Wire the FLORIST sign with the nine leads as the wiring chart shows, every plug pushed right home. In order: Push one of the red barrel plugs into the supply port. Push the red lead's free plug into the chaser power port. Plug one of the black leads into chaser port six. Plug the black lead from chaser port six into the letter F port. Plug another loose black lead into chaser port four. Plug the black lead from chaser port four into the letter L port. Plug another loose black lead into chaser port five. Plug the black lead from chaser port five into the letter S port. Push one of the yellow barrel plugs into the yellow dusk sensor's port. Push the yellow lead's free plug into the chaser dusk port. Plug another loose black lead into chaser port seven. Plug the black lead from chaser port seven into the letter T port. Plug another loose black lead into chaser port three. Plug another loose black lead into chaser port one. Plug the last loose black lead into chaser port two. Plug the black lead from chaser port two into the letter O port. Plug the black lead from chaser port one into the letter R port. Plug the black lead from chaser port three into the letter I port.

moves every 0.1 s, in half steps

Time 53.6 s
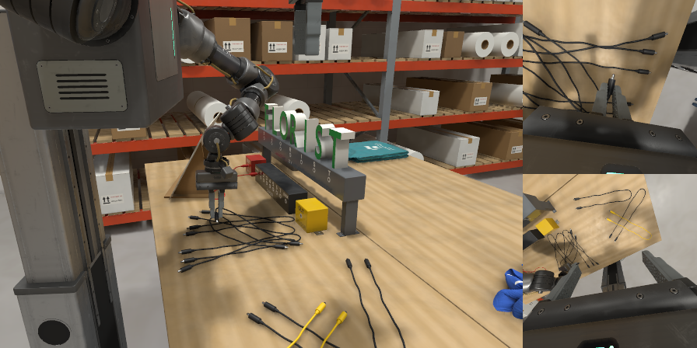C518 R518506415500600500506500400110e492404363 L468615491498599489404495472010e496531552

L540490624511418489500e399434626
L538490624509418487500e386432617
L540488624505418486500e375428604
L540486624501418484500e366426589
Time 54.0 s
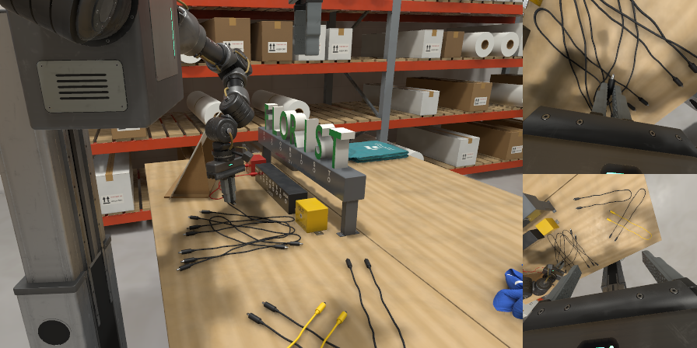C518 R518506415500600500506500400110e492404363 L474613512509600496429504430010e475518575

L542486626499418482500
L542486626498418480500
L542486626496418480500
L542486622494420479500
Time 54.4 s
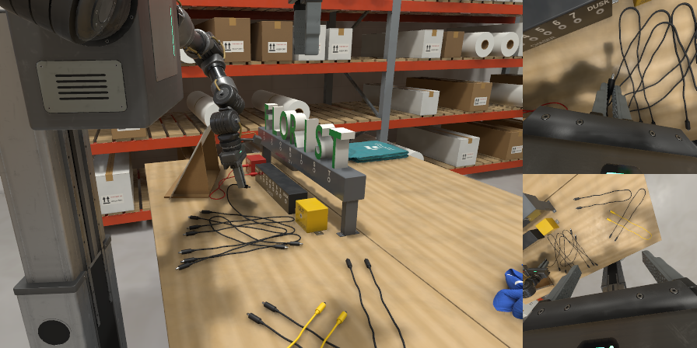C518 R518506415500600500506500400110e492404363 L483610540523597505486508401010e451504586

L542488618492426477500
L545492606492436479500
L549498590492450481500
L549504564493466487500
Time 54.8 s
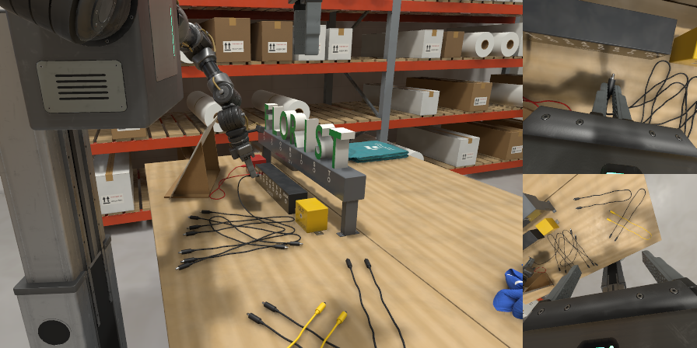C518 R518506415500600500506500400110e492404363 L492609560533594510527501404010e441497589

L545508542497482494500
L534508523
L523506510500498500500
L512504503
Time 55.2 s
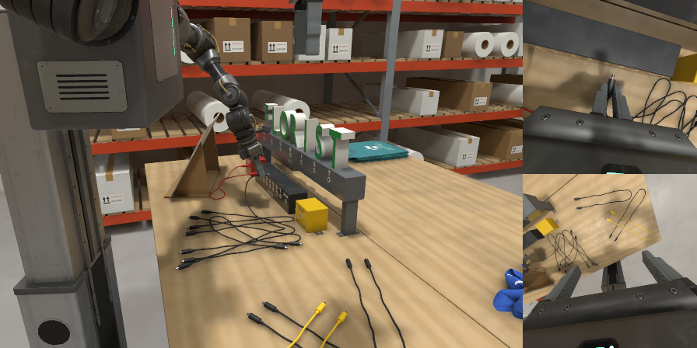C518 R518506415500600500506500400110e492404363 L499610565534594511532499405010e443498588

hold
hold
hold
hold
hold
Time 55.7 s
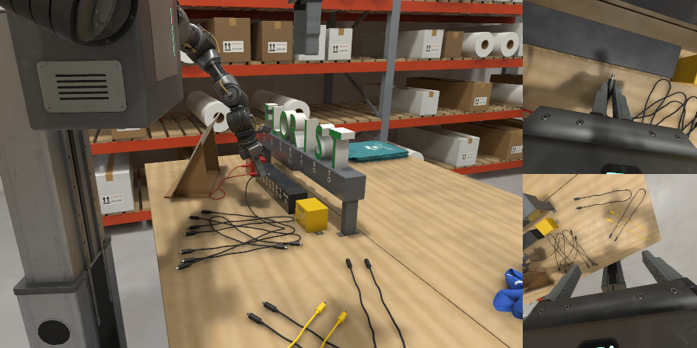C518 R518506415500600500506500400110e492404363 L499610565534594511532500405010e444498588

L502506496
L504516494
L507530491
L509540487502500498500
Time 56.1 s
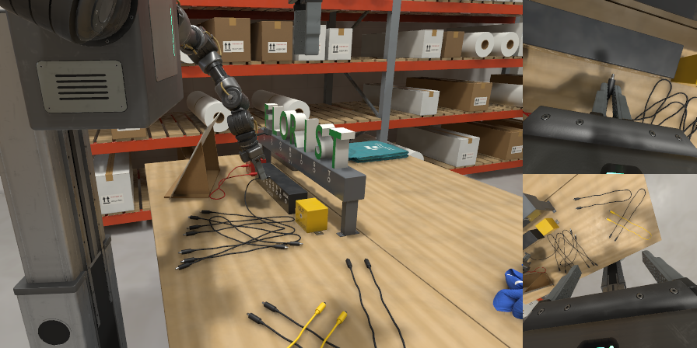C518 R518506415500600500506500400110e492404363 L499613564534594511532500405010e446500588

L513548483e543534488
L515552485
L517544489
L514536495
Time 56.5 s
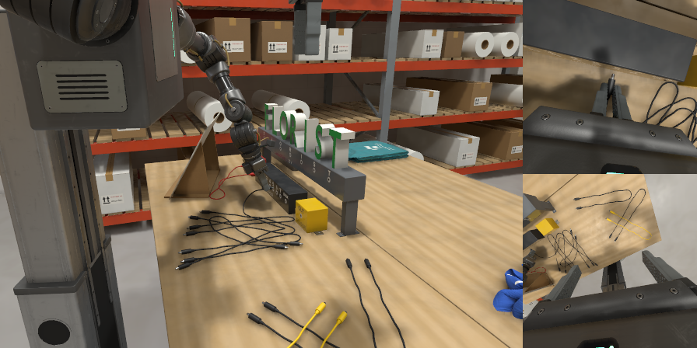C518 R518506415500600500506500400110e492404363 L502623561534593512532500405010e454507585

L512524499
L514514503
L516506505
L518502505
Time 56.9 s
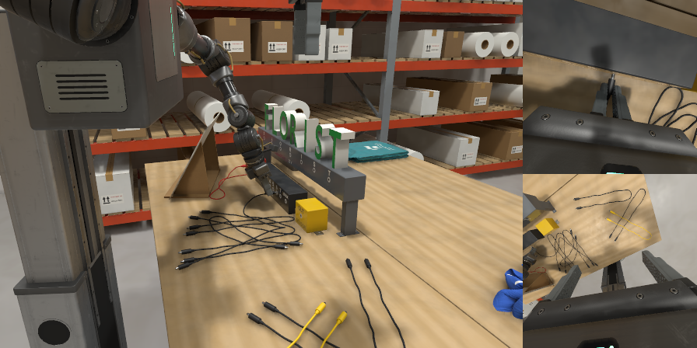C518 R518506415500600500506500400110e492404363 L505627561534593512532500405011e457510584

L520500506
L521500508
L525500508
L527500510
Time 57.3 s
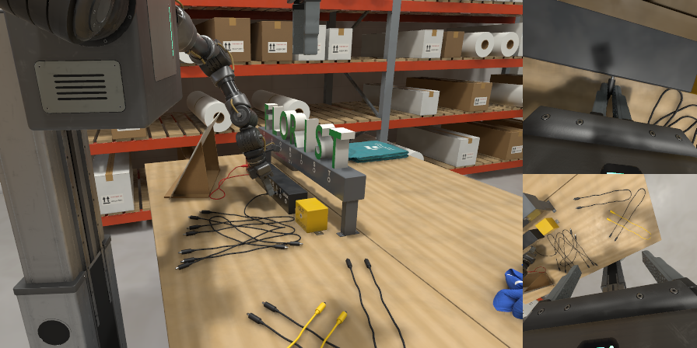C518 R517506415500600500506500400110e492404363 L506627562533594511532500405010e458510583

L527500510
L521500508
hold
hold
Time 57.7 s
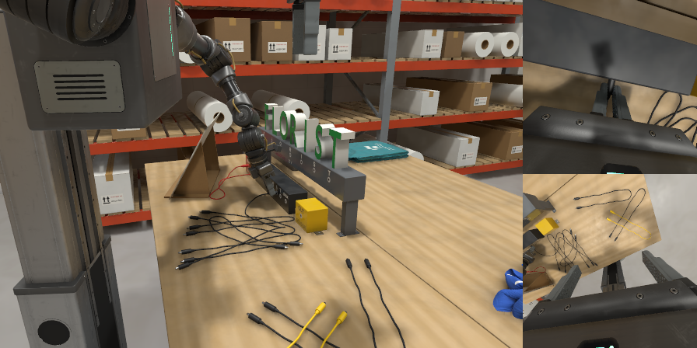C518 R517506415500600500506500400110e492404363 L507627562532594511532500405010e458510583

hold
hold
L514500505
L508500503502500496512
L506500502
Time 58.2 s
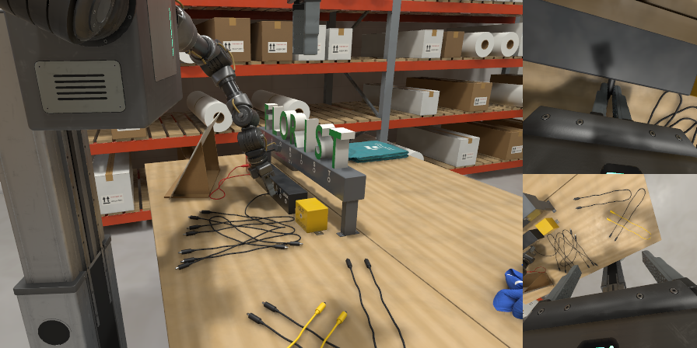C518 R517506415500600500506500400110e492404363 L508627562533594512532500405015e458510583

hold
L498500500500500498500
L496498500
hold
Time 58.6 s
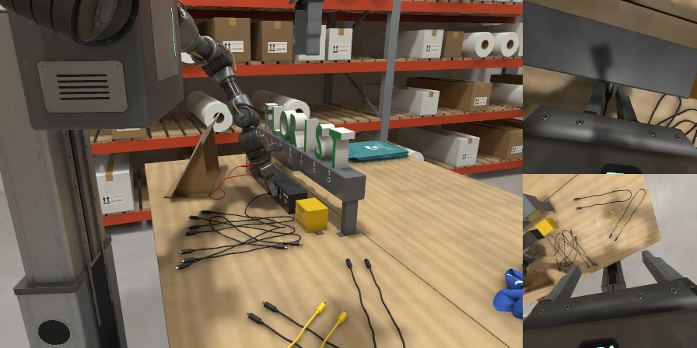C518 R518506415500600500506500400110e492404363 L508627562534593512532500405022e458511583

hold
L500500500
L502500500
hold
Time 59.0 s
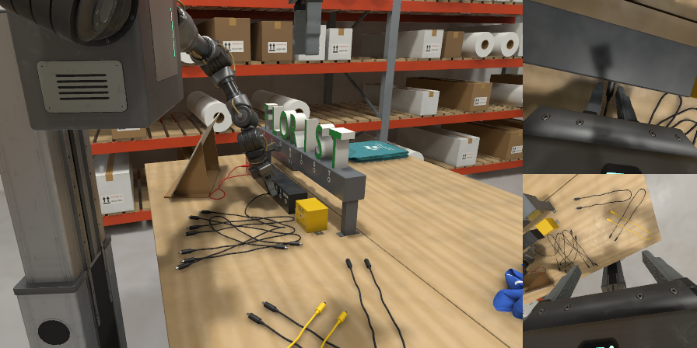C518 R518506415500600500506500400110e492404363 L508627563534593512532500405022e458510583

L500496498
L496490498
L492480497
L484466495
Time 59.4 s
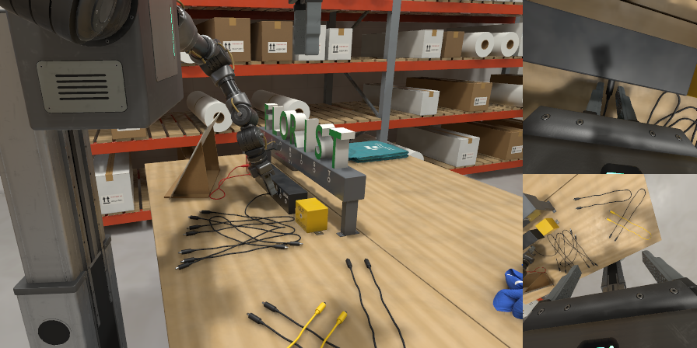C518 R518506415500600500506500400110e492404363 L507625562534593512532500405022e457509584

L473454488500502502500
L462446479502508502500
L451450462503518506500
L446462445507532513500
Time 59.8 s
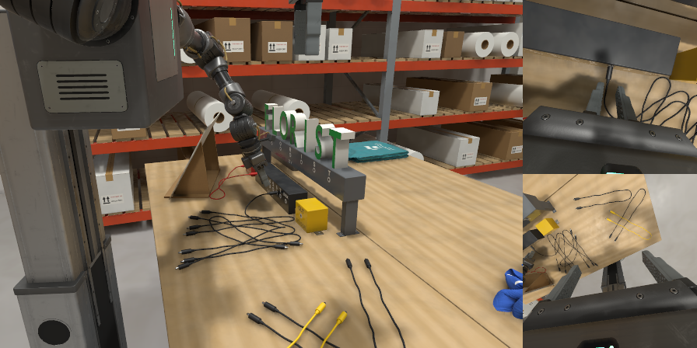C518 R518506415500600500506500400110e492404363 L500615558533594511527502404022e450503587

L448480429509548517500
L451494414510562521500
L452504406510572523500e551524484
L452506402510578523500e566530479
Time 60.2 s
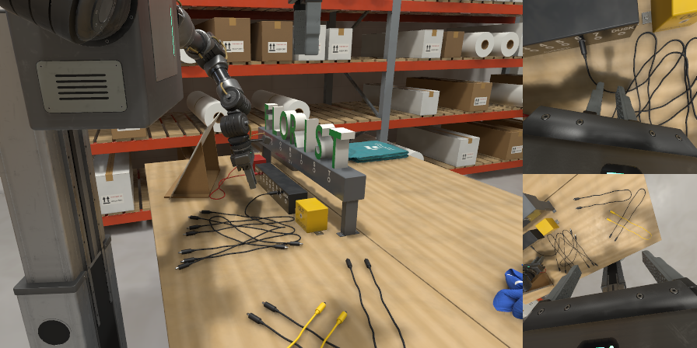C518 R518506415500600500506500400110e492404363 L490613542524597506487509401022e454505586

L452506402508580523500e572536474
L452508400504580520500e577542466
L450508400500582520500e584544457
L452506402499580518500
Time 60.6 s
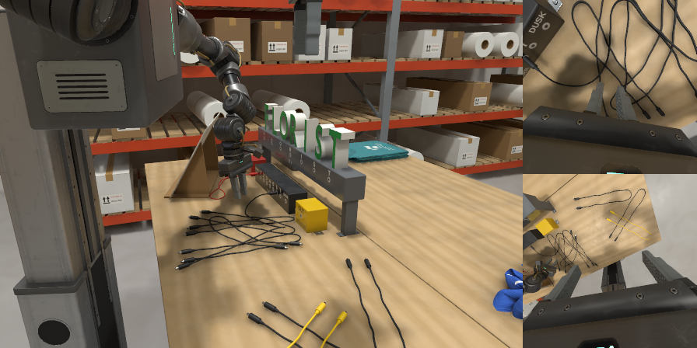C518 R518506415500600500506500400110e492404363 L481615522512599499436507424022e469513579

L452506404497580516500
L452506402495580516500
L450506402493582515500
L452504402491580513500
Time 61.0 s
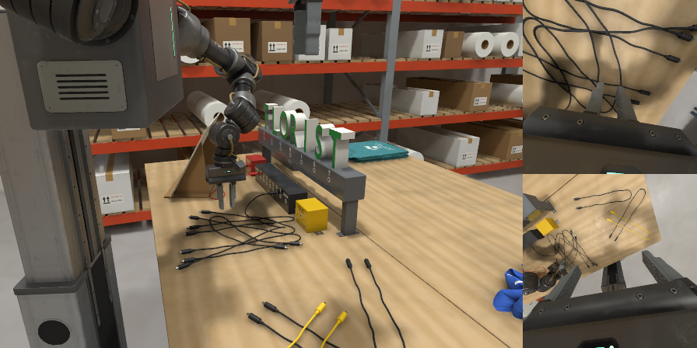C518 R518506415500600500506500400110e492404363 L471616503499600493405497470022e485523566

L452506402487580511500e576550406
L452506402485580511500
L452506402481580508500
L452504402479580508500
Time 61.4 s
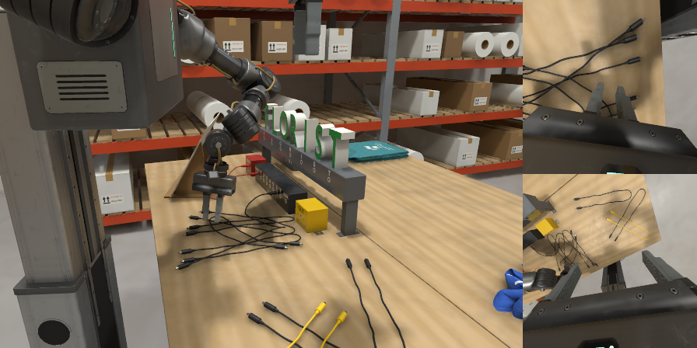C518 R518506415500600500506500400110e491404363 L462617484487598487404490525022e499533547

L452506402475578506500
L454508404475574506500
L459512416476564504500
L466516431480552502500e503532442
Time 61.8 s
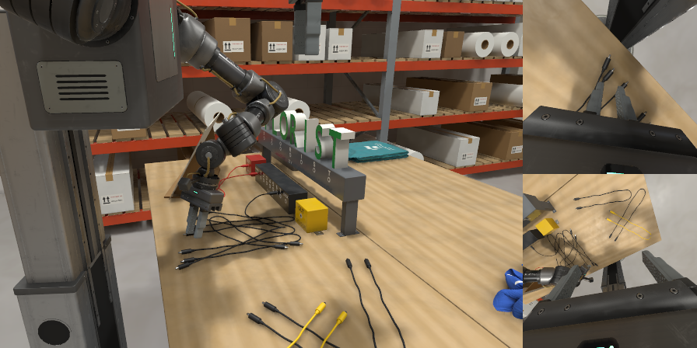C518 R518506415500600500506500400110e491404363 L453619465475595481429495570022e503542531

L476518454486534501500e497522464
L486518473492520501500e494516481
L495516490496508502500e492510499
hold
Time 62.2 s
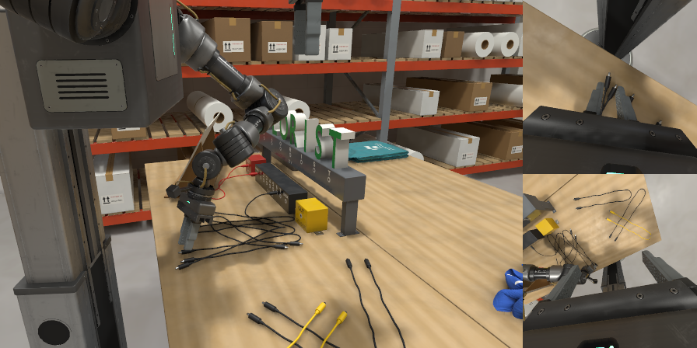C518 R518506415500600500506500400110e492404363 L449622458471593480442499581022e502546525

L500502500498500500500
hold
hold
L494510496500498500496
